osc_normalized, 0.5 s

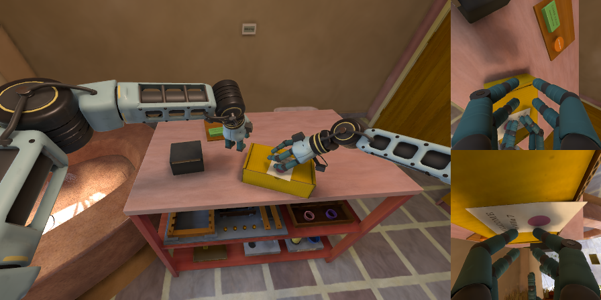R 588 -84 100, 24 67 -71, -94 34 1, 21, tips 17 -19 131, 19 18 131, -19 18 131, -19 -18 131. L 601 45 155, 52 -11 -85, 83 -17 53, 20, tips 18 18 131, 19 -18 131, -19 -18 131, -19 18 131. Base. Head 10 41. Camera 136 14 510, 74 13 -66, 17 -99 0

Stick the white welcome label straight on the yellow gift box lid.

[-0.011, 0.003, -0.002, -0.021, -0.137, 0.010, 0.62, 0.004, 0.000, -0.006, 0.000, 0.000, 0.000, 0.000, 0.000, 0.000, 0.000, 0.000, 0.000, -0.003, 0.003, -0.001, 0.000, 0.000, 0.000, 0.64, 0.000, 0.000, 0.000, 0.000, 0.000, 0.000, 0.000, 0.000, 0.000, 0.000, 0.000, 0.000, 0.000, 0.000, 0.000, 0.000, 0.000]
